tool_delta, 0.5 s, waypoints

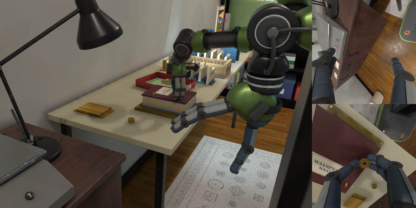R 97 395 1038, 1 100 -1, 22 -1 -98, 18, tips 0 -18 145, 12 16 146, -12 17 146. L 109 272 448, -59 81 6, 81 59 -6, 126, tips 0 75 145, 12 -74 147, -12 -74 147. Base. Camera 1286, 1 39 92, 100 -3 0

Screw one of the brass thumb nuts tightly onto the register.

R502500499501499639484t500508498i500496499m500495499 L500500500 B500500500
